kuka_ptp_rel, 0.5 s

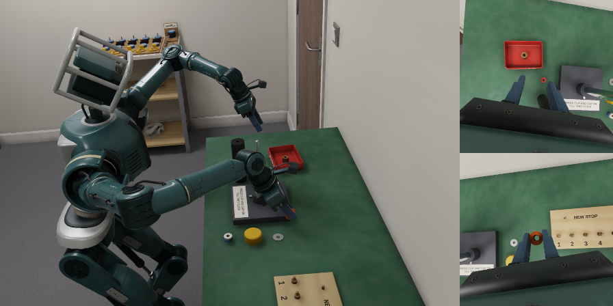R joints 121 53 -117 92 -86 62 -151, 587 -294 207, 49 7 -87, 16 -99 1, 24. L joints 124 48 -117 102 -86 66 -135, 542 230 203, 42 -5 -91, -12 -99 0, 44. Torso joints 321. Base. Camera 463 -1280 1015, -2 85 -52, 100 -2 -8

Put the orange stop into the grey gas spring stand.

R: PTP_REL {A1 6.65, A2 -3.88, A3 5.47, A4 4.84, A5 8.56, A6 5.86, A7 -3.83}
R: GRIP(0.1)
L: PTP_REL {A1 5.02, A2 9.33, A3 0.74, A4 21.72, A5 -2.55, A6 -2.90, A7 -1.27}
